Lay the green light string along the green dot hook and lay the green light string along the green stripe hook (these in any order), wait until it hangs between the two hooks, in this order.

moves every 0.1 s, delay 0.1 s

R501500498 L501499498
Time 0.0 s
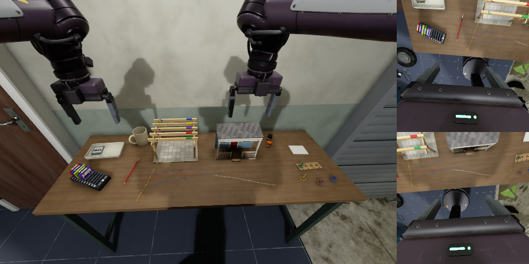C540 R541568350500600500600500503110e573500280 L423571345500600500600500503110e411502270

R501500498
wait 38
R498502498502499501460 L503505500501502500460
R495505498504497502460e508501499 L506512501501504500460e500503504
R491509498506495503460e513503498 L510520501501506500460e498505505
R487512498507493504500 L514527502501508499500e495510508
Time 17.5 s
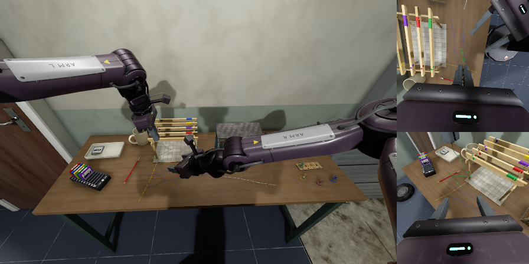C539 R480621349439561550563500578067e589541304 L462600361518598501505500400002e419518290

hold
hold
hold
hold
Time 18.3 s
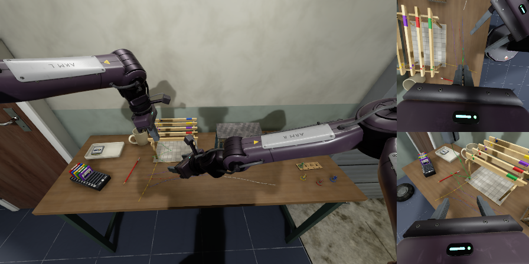C539 R480621349439561550563500578067e589541304 L462600361518598501505500400002e419518290

hold
hold
hold
hold
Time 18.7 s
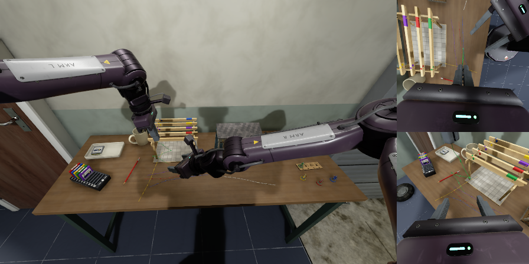C539 R480621349439561550563500578067e589541304 L462600361518598501505500400002e419518290

hold
hold
hold
hold
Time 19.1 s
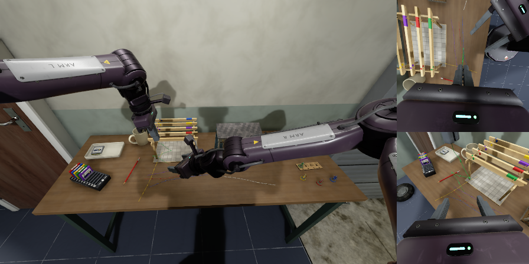C539 R480621349439561550563500578067e589541304 L462600361518598501505500400002e419518290

hold
hold
hold
hold
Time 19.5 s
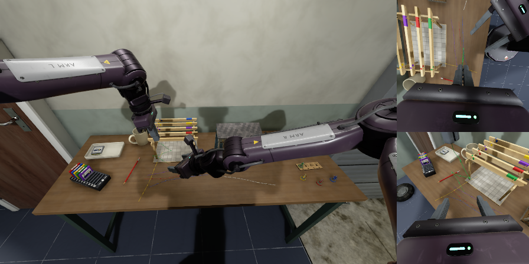C539 R480621349439561550563500578067e589541304 L462600361518598501505500400002e419518290

hold
hold
hold
hold
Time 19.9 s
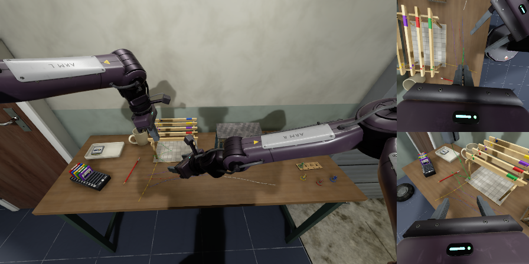C539 R480621349439561550563500578067e589541304 L462600361518598501505500400002e419518290

hold
hold
hold
hold
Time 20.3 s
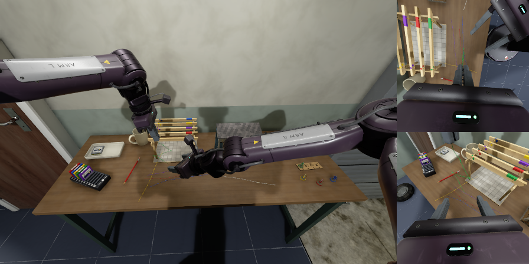C539 R480621349439561550563500578067e589541304 L462600361518598501505500400002e419518290

hold
hold
hold
hold
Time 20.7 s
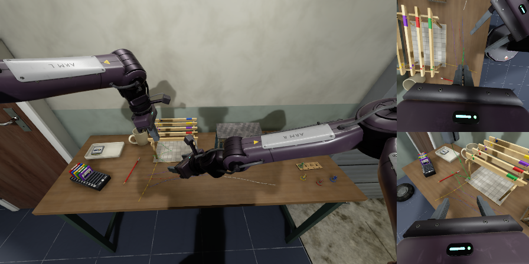C539 R480621349439561550563500578067e589541304 L462600361518598501505500400002e419518290

hold
hold
hold
hold
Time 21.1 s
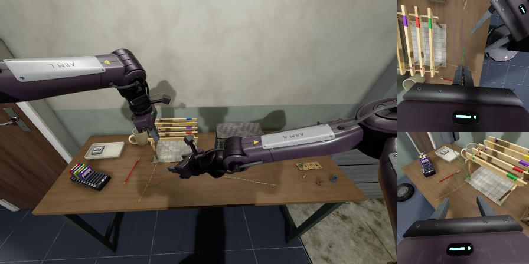C539 R480621349439561550563500578067e589541304 L462600361518598501505500400002e419518290

hold
hold
hold
hold
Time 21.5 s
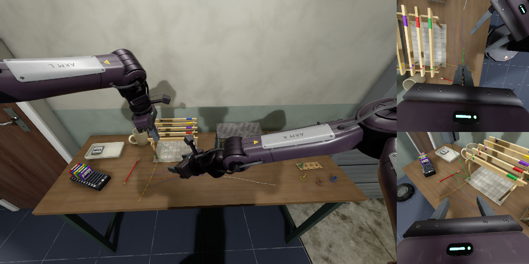C539 R480621349439561550563500578067e589541304 L462600361518598501505500400002e419518290

hold
hold
hold
hold
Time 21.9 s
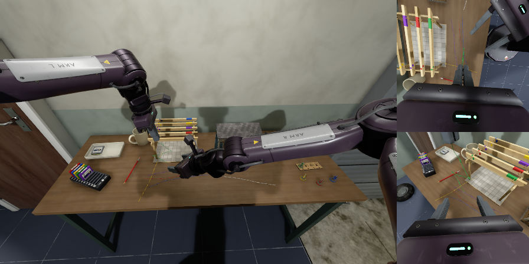C539 R480621349439561550563500578067e589541304 L462600361518598501505500400002e419518290

hold
R499500501500496501497e497499501
R497501503500492502500e498501501
R494502505501489502500
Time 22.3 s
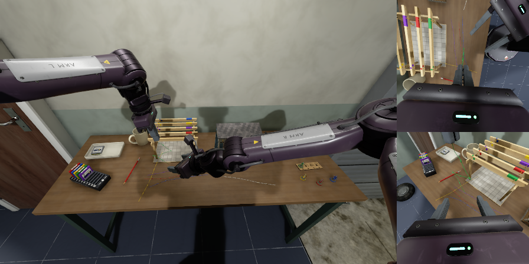C539 R480621350437561548561500579067e589541304 L462600361518598501505500400002e419518290

R493503506501486503500
R492503507501484504497
R492503508502484504500
R491503507502484504497
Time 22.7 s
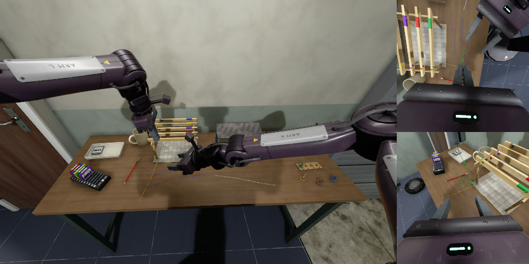C540 R476624350427558536545502589061e587545300 L461602359518598501503500400002e417520289

R491504507501483504500
R491503507501483504497e482510508
R491503507502484504500
R490504506502486503497
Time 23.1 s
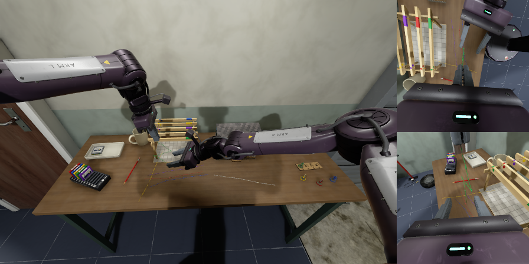C540 R472626354417552517521502598055e583550302 L461602359518598501503500400002e416520289

R490505505501488503500
R489505503500492502497
R488505501500496501500
R488505499501498500497
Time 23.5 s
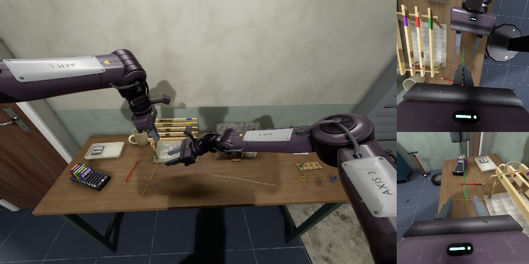C540 R467629357413549502503501600049e575555305 L461602358518598501503500400002e417520288

R488505499
R488505499500500500497
R490505499
R495503499500501500497
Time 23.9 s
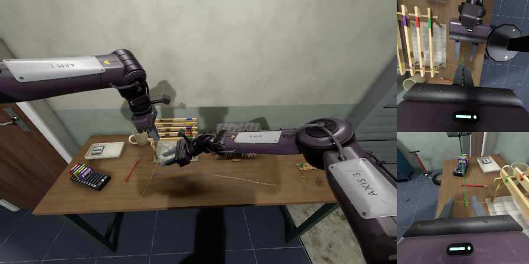C540 R461631357413549501501500600043e570558306 L461601358518598501503500400002e417520288

hold
R501499498500500500497
hold
R501499499500500500497
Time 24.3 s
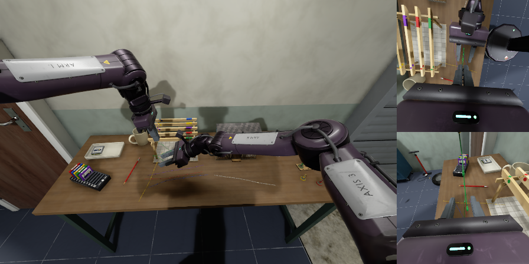C540 R460632357413549501501500600037e569559306 L461601358518598501503500400002e417520288

hold
R500499499500500500497
hold
R501499498500500501497
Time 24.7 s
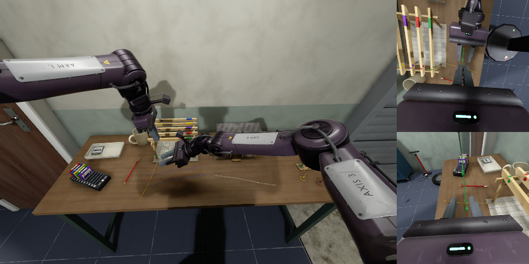C540 R460632357413549501501500600031e568559306 L461601358518598501503500400002e417520288

R501499499
R501499499500500500497
hold
R500499498501500500497
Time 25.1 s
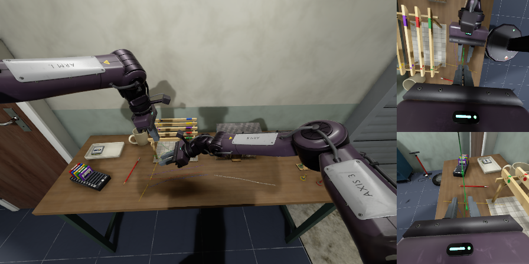C540 R460632357412548501501501600025e569559306 L461601358518598501503500400002e417520289

hold
R501499499500500500497
hold
R500499499500500500497
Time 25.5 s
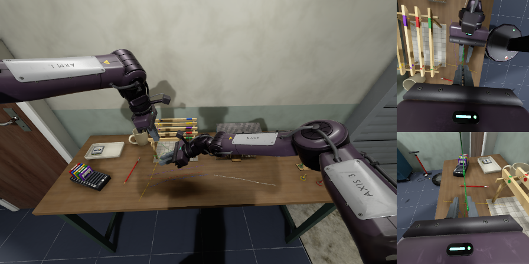C540 R460632357413548501501500600019e569559306 L461601358518598501503500400002e417520289

hold
R501499499500500500497
hold
R501499499500500500497
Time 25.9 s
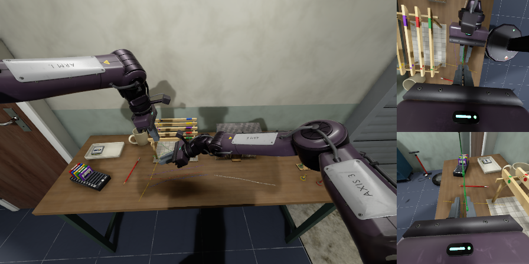C540 R460632357413549501501500600013e568559306 L461601358518598501503500400002e417520288

hold
R500499498500500500497
hold
R501499499500500500497
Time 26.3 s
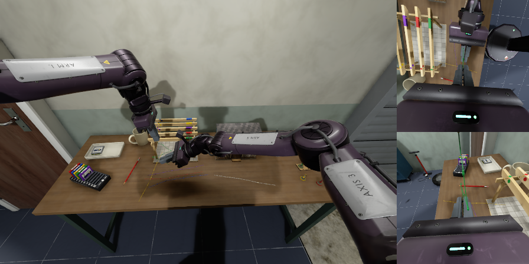C540 R460632357413549501501500600003e568559306 L461601358518598501503500400002e417520288

R501499499
hold
hold
hold
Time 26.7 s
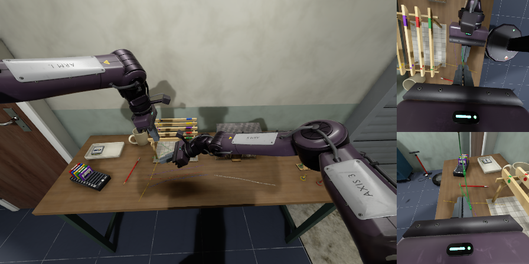C540 R460632357413549501501501600002e568559306 L461601358518598501503500400002e417520288

R501499499501500500507
hold
hold
hold
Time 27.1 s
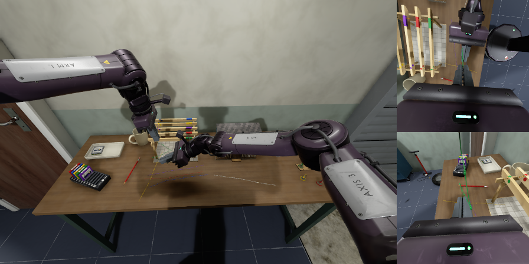C540 R460632357413549501501500600002e569559306 L461601358518598501503500400002e417520288

hold
hold
hold
R500499498
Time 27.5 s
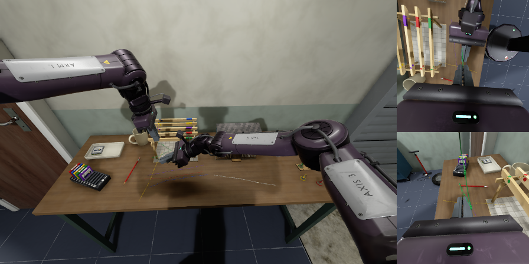C540 R460632357413549501501500600002e569559306 L461601358518598501503500400002e417520288

hold
hold
hold
hold
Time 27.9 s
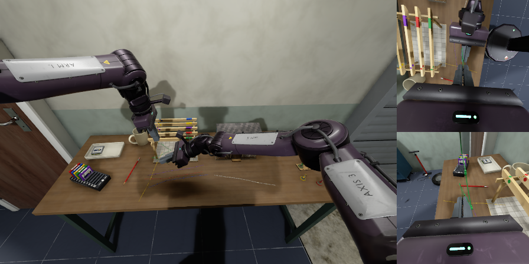C540 R460632357413549501501500600002e569559306 L461601358518598501503500400002e417520288

hold
hold
hold
hold
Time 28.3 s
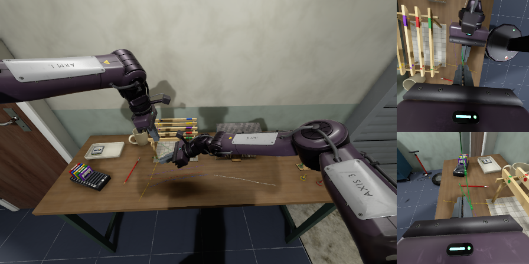C540 R460632357413549501501500600002e569559306 L461601358518598501503500400002e417520288

hold
hold
hold
hold
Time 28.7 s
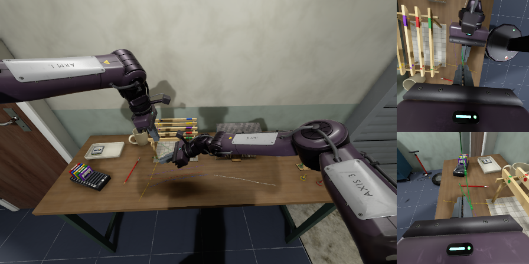C540 R460632357413549501501500600002e569559306 L461601358518598501503500400002e417520288

hold
hold
hold
hold
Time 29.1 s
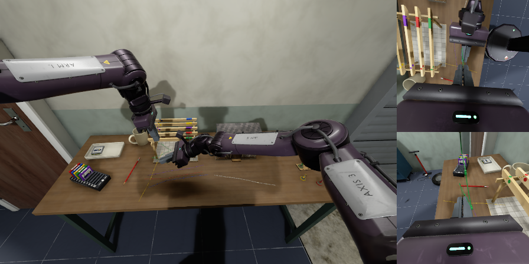C540 R460632357413549501501500600002e569559306 L461601358518598501503500400002e417520288

hold
hold
hold
hold
